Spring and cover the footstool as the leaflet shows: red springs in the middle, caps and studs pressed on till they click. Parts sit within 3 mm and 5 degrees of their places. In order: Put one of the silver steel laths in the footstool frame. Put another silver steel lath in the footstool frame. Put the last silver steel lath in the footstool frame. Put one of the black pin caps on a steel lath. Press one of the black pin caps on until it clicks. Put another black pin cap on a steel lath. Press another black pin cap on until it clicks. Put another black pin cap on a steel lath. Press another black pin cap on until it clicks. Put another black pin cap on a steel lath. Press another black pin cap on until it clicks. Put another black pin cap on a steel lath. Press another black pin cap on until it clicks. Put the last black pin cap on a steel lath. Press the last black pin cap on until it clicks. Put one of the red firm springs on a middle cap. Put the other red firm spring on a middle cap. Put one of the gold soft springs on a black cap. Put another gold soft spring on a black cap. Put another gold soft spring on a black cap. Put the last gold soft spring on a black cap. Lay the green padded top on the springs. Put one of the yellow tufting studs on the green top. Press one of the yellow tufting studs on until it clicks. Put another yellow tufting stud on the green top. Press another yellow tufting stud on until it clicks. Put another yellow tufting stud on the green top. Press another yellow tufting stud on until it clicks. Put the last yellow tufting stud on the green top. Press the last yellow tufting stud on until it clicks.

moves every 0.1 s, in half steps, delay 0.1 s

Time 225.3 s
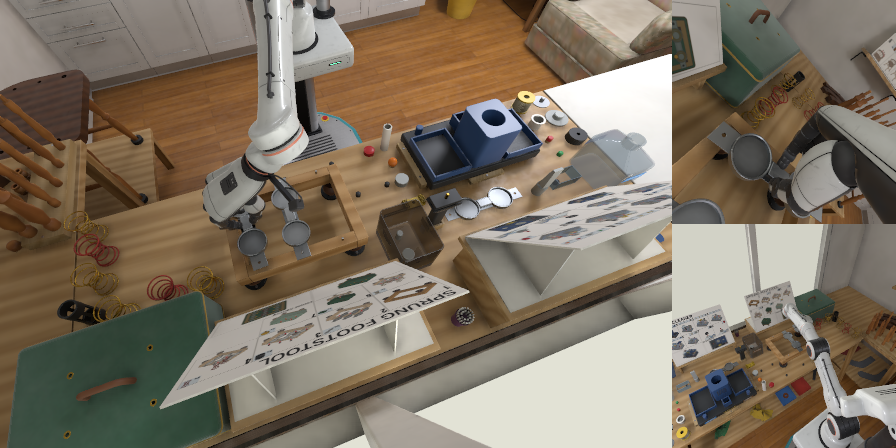C562 R442662338495599514407500464005t522547676i522585678m509562591r486559581l469559573e467583448

Rm500502498r499502499
hold
hold
R498500502
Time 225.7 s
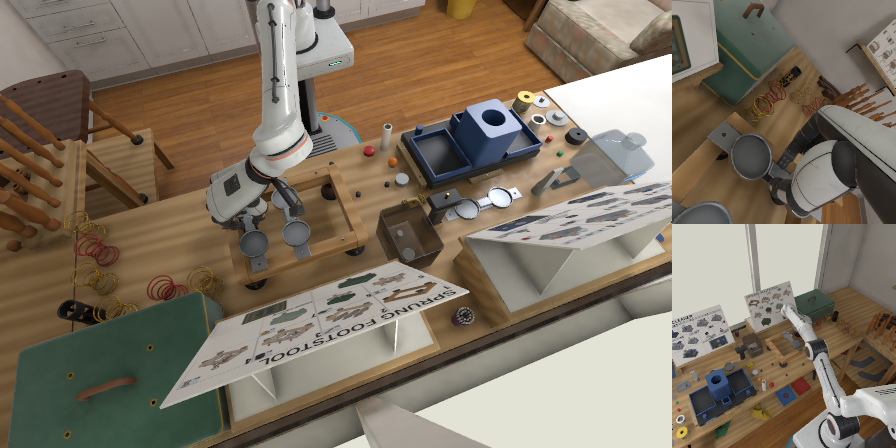C562 R443663338495599514405500468006t522547676i522585678m509564589r486561579l469560572e467586447

R498504504500498500500
R500506504
R500504504
R500506502
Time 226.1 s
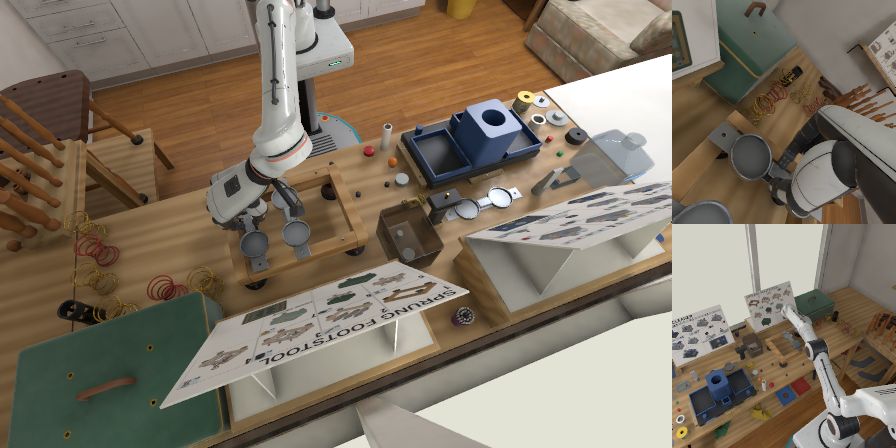C562 R443664338495599515406500467006t522547676i522585678m509564589r485561579l469560572e467585447

R500506502
R500506502
R500506504
R500504504
